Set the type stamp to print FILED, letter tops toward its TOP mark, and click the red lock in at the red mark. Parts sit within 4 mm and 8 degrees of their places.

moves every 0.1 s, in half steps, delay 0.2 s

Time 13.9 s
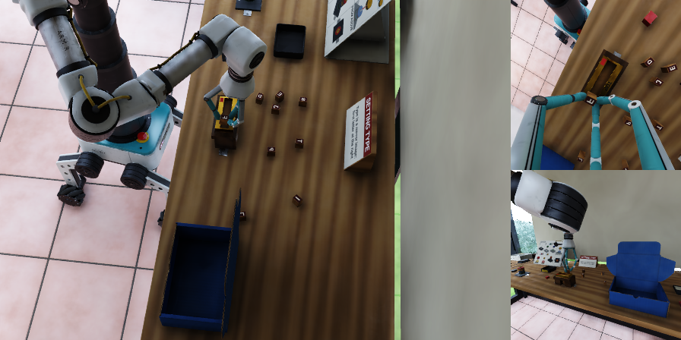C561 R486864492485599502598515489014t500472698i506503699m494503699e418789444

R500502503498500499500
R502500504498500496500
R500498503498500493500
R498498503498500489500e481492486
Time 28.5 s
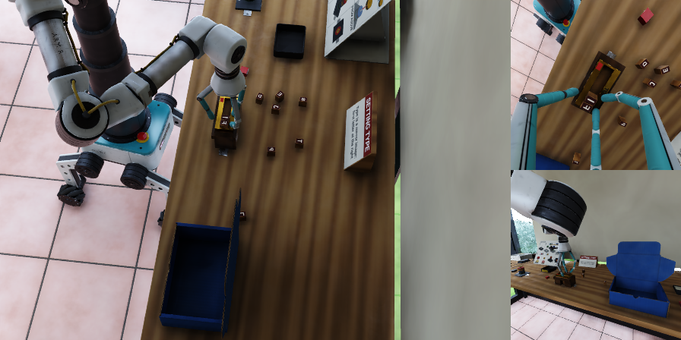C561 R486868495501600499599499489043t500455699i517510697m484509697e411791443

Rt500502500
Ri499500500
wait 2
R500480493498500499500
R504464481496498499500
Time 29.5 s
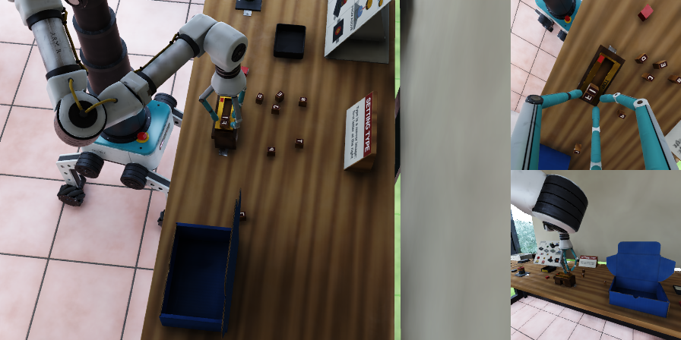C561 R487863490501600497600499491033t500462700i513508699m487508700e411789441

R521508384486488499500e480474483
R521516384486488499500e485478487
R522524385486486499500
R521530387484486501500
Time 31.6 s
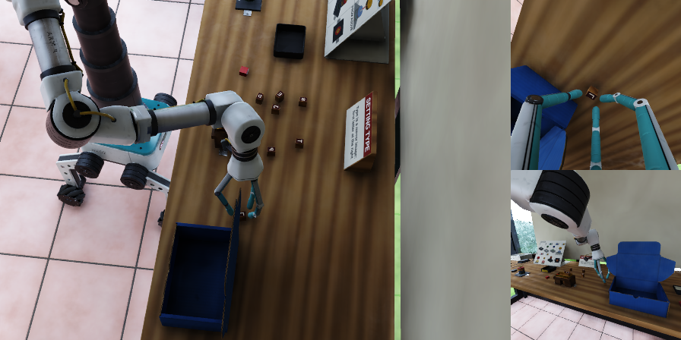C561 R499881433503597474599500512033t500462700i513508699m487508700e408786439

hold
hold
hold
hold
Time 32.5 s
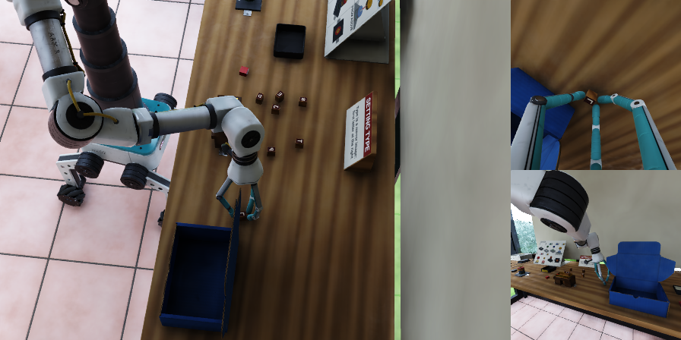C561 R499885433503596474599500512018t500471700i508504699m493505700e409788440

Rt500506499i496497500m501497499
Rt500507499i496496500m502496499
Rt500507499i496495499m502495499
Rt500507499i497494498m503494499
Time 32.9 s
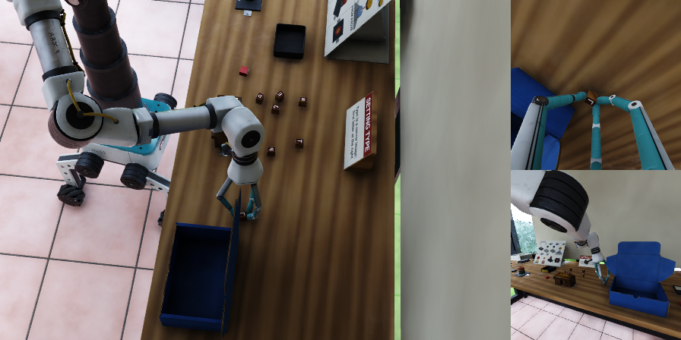C561 R499885433503596474599500512016t500472700i506504700m494504700e409788440

Rt500508499i497493496m504494498
hold
hold
R496478512502490504500e500484493
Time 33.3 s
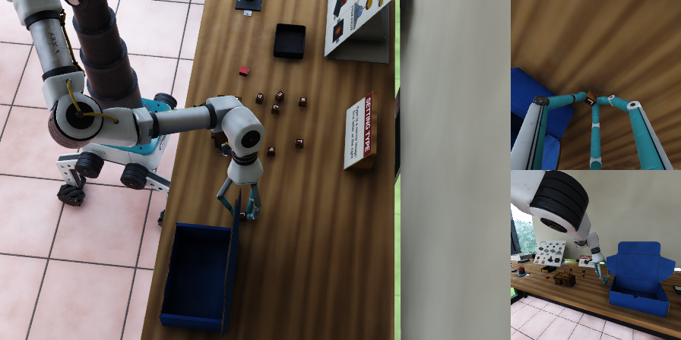C561 R499885433503596474599500512014t500472700i505503700m494503700e409788440

R495456521504478508500
R491440536508458513500
R485440548510440517500
R483446560513426519500
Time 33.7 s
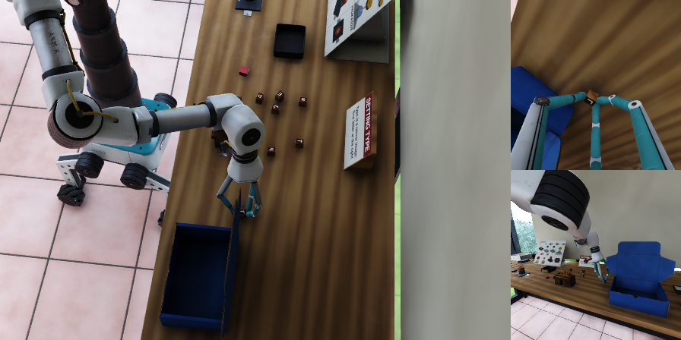C561 R498882434503597475599501517014t500472700i505503699m494503700e409786439

R483450564515420521500
R483456567516416522500
R483460567517414520500
R482464569518414516500
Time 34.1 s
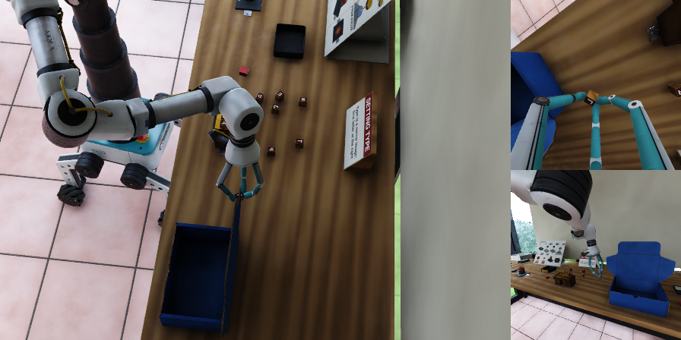C561 R496873443501598482584509554014t500472700i505503699m494503700e408781437

R483466567519414514500e500476493
R480470567519414511500
R482472566520414510500
R482474569521414508500
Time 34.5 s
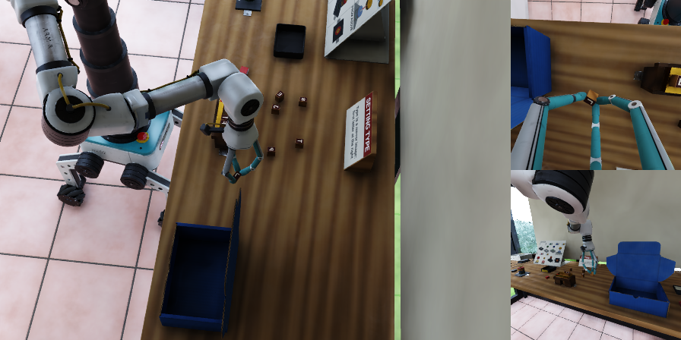C561 R493867456497600492546508589014t500472700i505503699m494503700e408777436

R483474567521414505500
R483478567522414504500
R482480569523414502500
R482480569526414499500
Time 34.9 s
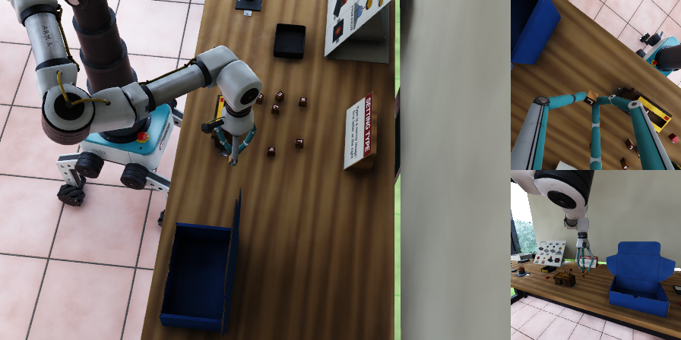C561 R490863467494600502496498600014t500472700i505503699m494503700e409775435

R483482567525414496500
R483484567526414494500e507492500
R483486567526416492500
R483490567527416490500
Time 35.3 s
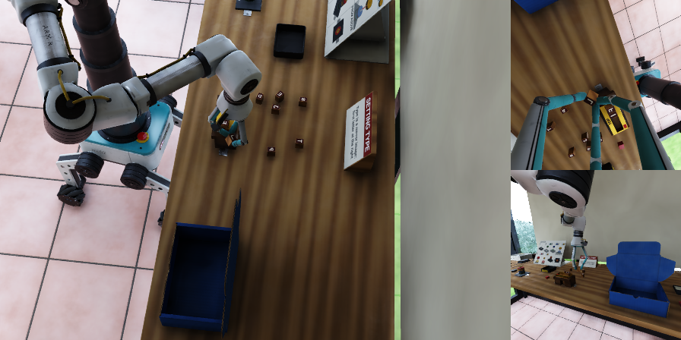C561 R487860479490599512447485584014t500472700i505503699m494503700e410774436

R480494567527418487500
R482498561527424487500
R486502557524432488500
R490510545517448490500
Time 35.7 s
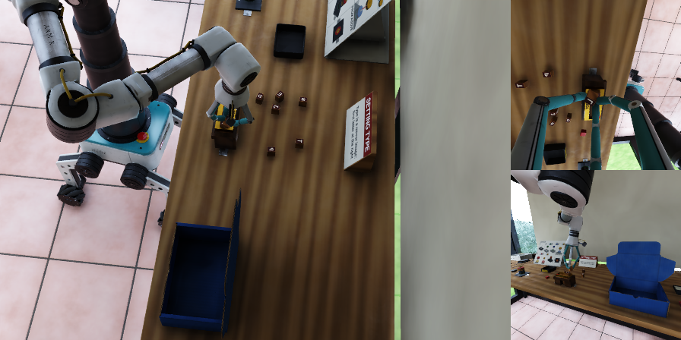C561 R483858491487597522413478545014t500472700i505503699m494503700e411774436

R492514531513464492500
R494512518506480495500
hold
hold
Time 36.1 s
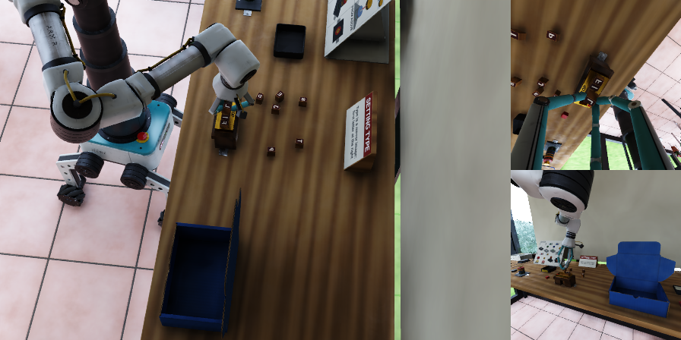C561 R481860499484595528402481510014t500472700i505503699m494503700e412776437

hold
R496506502500502497500
R494514501498504496500
R494520501
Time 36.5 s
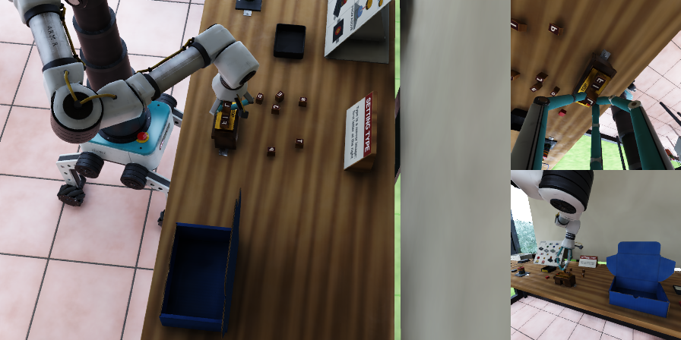C561 R481861500484595529402482506014t500472700i505503699m494503700e412777437

R497518500
R499514502
R499510502
R499506502
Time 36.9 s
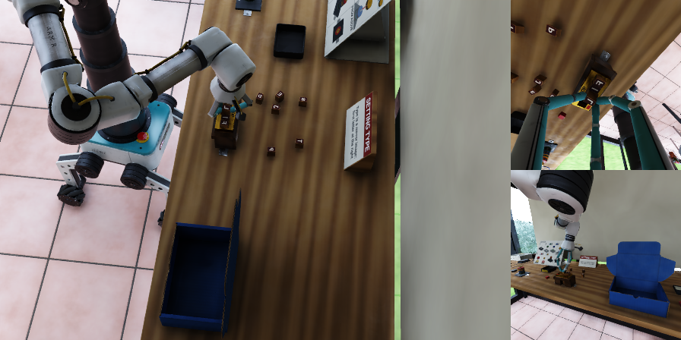C561 R481864500486595528402484508014t500472700i505503699m494503700e411778437

R502502501
R503500502500500497500
R503498502499500494500
R498500503498500489500
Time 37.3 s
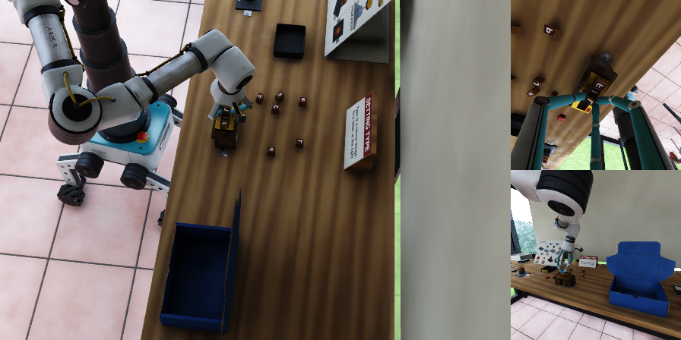C561 R481866500486595528402484508014t500472700i505503699m494503700e411779437

R493502502499500484500
R490504503499500482500
R489506502497500483500
R489508502497500483500
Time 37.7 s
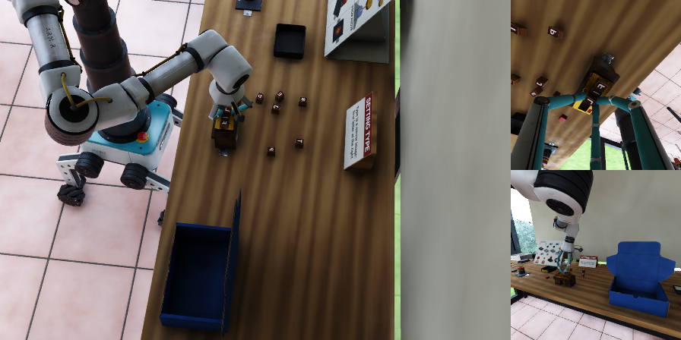C561 R481866500491596528401489508014t500472700i505503699m494503700e409779436

R492508501498500486500
R493508500t500502498i501500501m501500499
R496504499499500494500i501500502
Rt500504497i501500502m501501499
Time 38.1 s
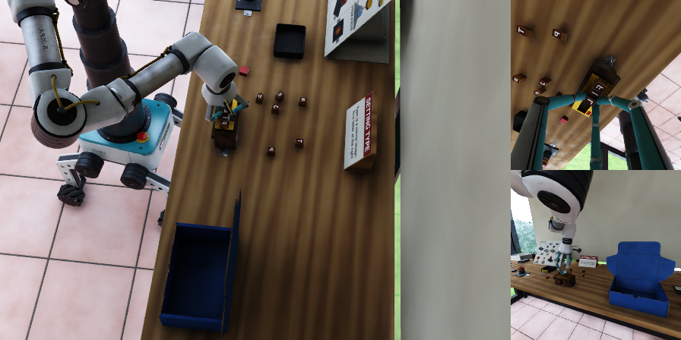C561 R481868500501596527400499508014t500472700i505503699m494503700e403778435

Rt500505498m501499500
Rt500506499i499497499m501497500
Rt500506501i499496498m502495500
hold
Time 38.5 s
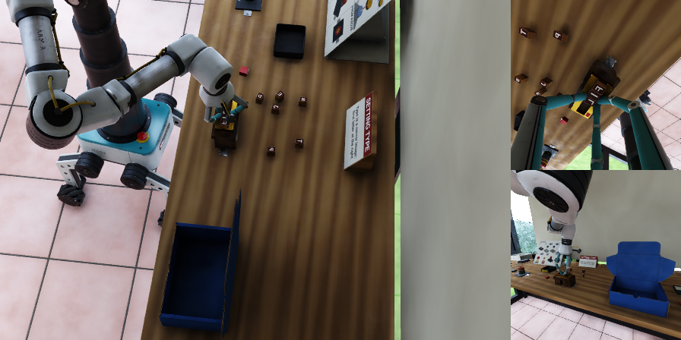C561 R480868499503596526400501508016t500473698i506505701m494505699e401778434

hold
Rt500486499i510506501m490506500
Rt500488497i513508500m490507498
Rt500488497i513509500m490507498
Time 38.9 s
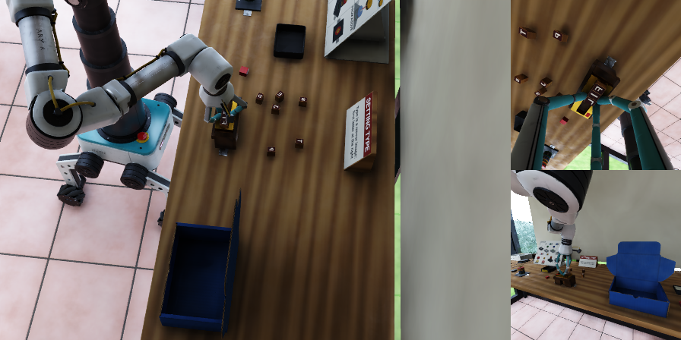C561 R480868499503596526400501508015t500473700i506504700m494504700e401778434

Rt500496500i513509501m498501500
Rt500500501i509506503m502498501
Rt500503501i503501504m504497501
Rt500503501i495495503m503498501
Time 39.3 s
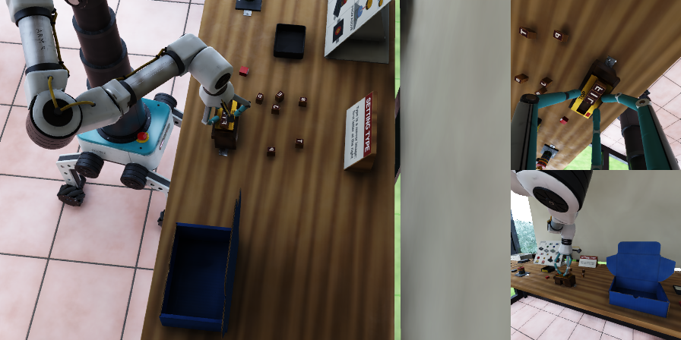C561 R480868499503596526400501508041t500459697i516511699m484511699e401778434

Ri492492503
Ri492491502
Ri494491500
Ri500496499
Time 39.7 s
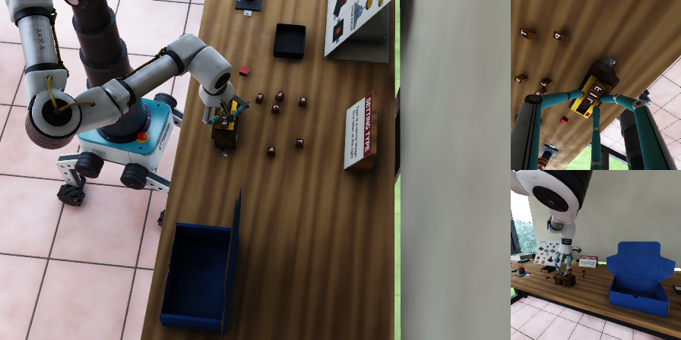C561 R480868499503597526400501508032t500462699i511508701m488508700e401778434

Ri507502498
Ri509506498
Ri508508498
R501488506499506502500i509511499
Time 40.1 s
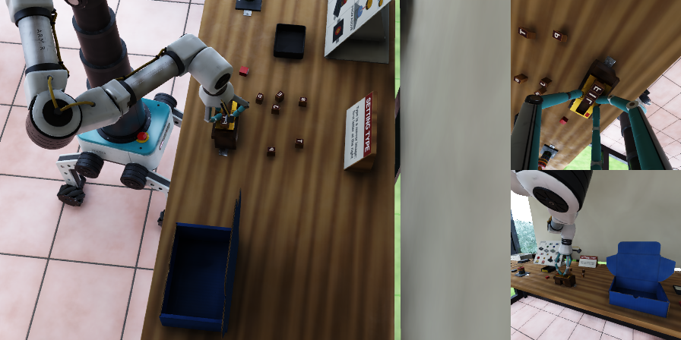C561 R480868499503596526400501508027t500462699i507503700m488508700e401778434

R507472510499514504500i507510501
R520460520497532508500i502503502
R536460529495552514500i496495501m499500499e542500511
R549470538493568517500i495493500e560506519
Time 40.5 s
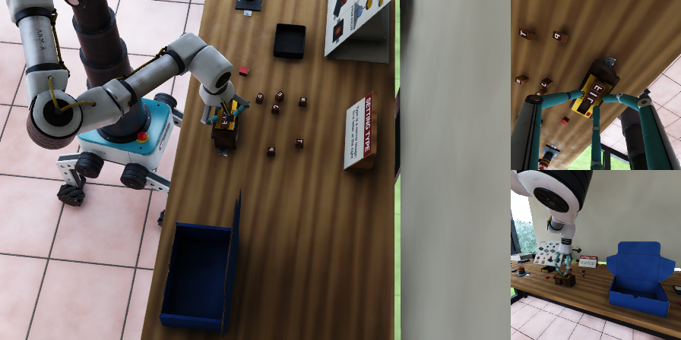C561 R480868499503597526400501510036t500462699i517513699m488508700e402778434

R555482543493580520500i496495499e570518529
R559494548493586520500e573526536
R559502548491588518500i499499500
R559506548490590517500i500499500
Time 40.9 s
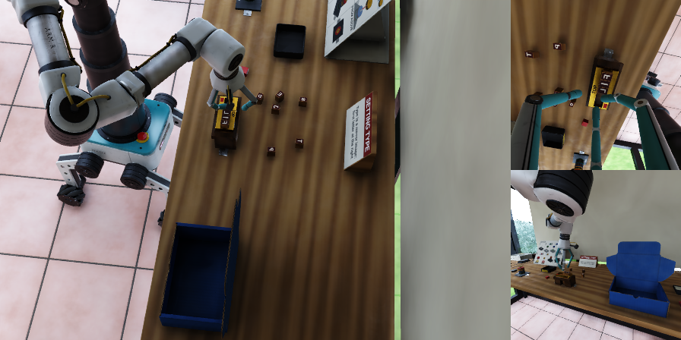C561 R488862505503598522411493545034t500462699i514509700m487508699e411779438

R560510547491590516500
R559514548491590513500
R557518547491590513500
R557522547490590510500
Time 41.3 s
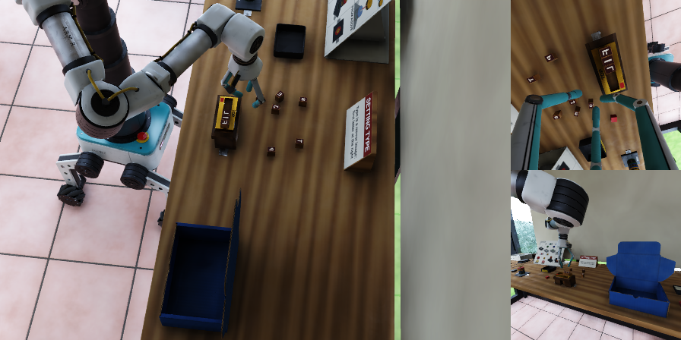C561 R498863512502599515448488584033t500462699i513508699m487508699e424785446

R559524545490590510500
R560526547490590507500
R559528548490590507500
R556532546489586505500
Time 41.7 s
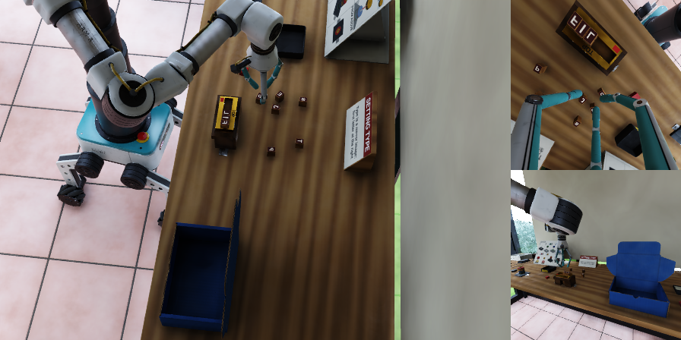C561 R509867519501600509499491600033t500462699i513508699m487508699e436791457

R551534542490580503500
R540532534492566501500
R530530527493548500500
R518522516496530499500
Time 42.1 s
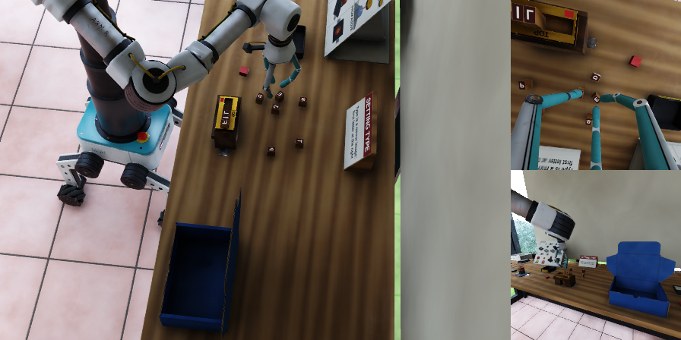C561 R519873526500600503548498588033t500462699i513508699m487508699e445797470

R507514510
hold
hold
hold
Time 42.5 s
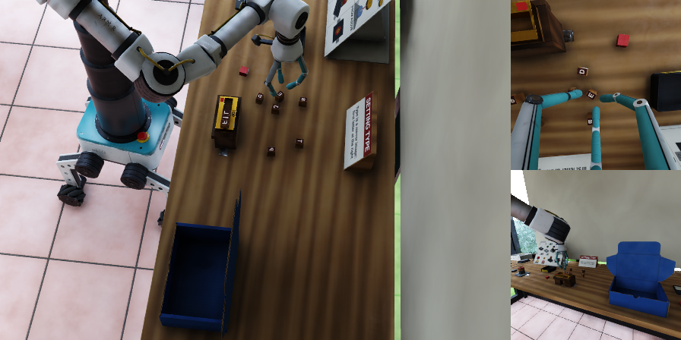C561 R523877529499600500567501574033t500462699i513508699m487508699e448800477

R497510500
R497520500e497502500
R497530500e498504503
R499530502
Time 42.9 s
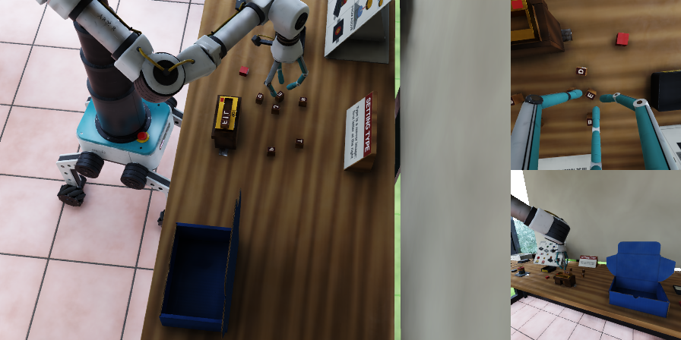C561 R523878530500600500567500574033t500462699i513508699m487508699e448800477

R499526502
R499520502
R499510502
hold
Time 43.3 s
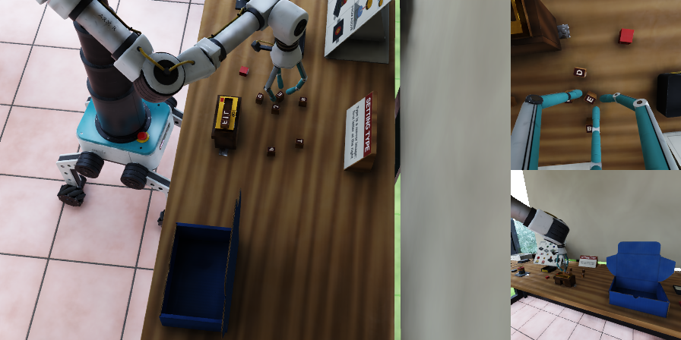C561 R523884530500600500567500574033t500462699i513508699m487508699e447801478

hold
hold
Rt500511500i492495500m507495500
hold
hold
